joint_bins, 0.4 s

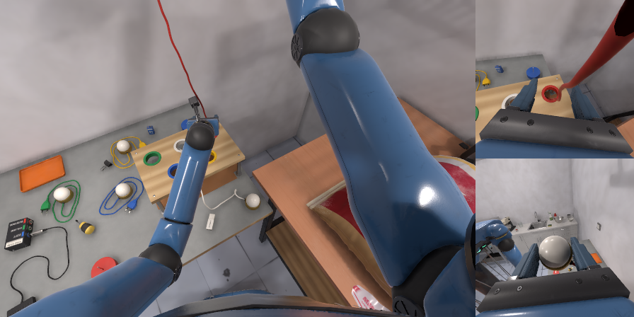R joints -3 92 43 97 -111 135, 605 21 1694, -38 91 -17, 92 39 0, 61. L joints -23 21 93 -19 -58 -159, 703 22 1130, 85 -5 -53, -6 -100 1, 66. Torso joints 818. Base. Head -8 55. Camera 103 -10 1733, 57 -8 -82, -14 -99 0

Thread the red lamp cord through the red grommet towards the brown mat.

128 128 128 128 128 128 139 124 130 113 122 138 137 78 128 128 128 128 128 128
